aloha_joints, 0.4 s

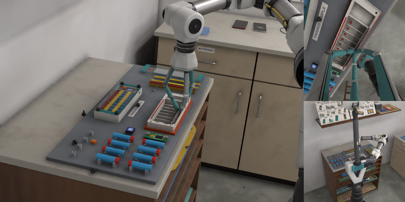R joints 123 58 -118 115 -81 81 51, 450 -226 55, 0 -3 -100, -100 -4 0, 0, tips 0 -7 198, 3 3 199, -4 3 199. Torso joints 271. Base. Camera 109 1169 757, 27 -86 -43, -94 -33 7
[2.141, 1.010, -2.059, 2.013, -1.416, 1.417, 0.888, 0.00, 0.000, -0.007, 0.198, 0.003, 0.003, 0.199, -0.004, 0.003, 0.199, 0.271, 0.000, 0.000, 0.000]

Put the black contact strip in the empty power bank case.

[2.132, 1.029, -2.057, 2.019, -1.415, 1.401, 0.876, 0.15, 0.000, 0.012, 0.190, -0.021, -0.013, 0.185, 0.020, -0.012, 0.186, 0.271, 0.000, 0.000, 0.000]
